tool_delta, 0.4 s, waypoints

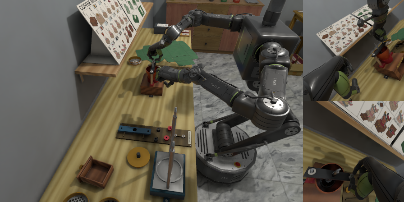R 18 581 1049, -3 100 0, -87 -2 49, 3, tips 18 33 106, 19 58 108, 6 44 64, -10 41 58, -22 41 52. L 48 542 765, -40 87 30, 70 50 -52, 12, tips 17 -27 106, 18 -66 108, 6 -44 74, -10 -40 66, -22 -39 60. Base. Camera 760, 0 66 75, 100 0 0

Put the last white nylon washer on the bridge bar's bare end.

R500500509500500500497t500503498i501495497m500500500r500500500l500500500 L500500500500500500501i500500500m500500500r500500500l500500500 B500500500
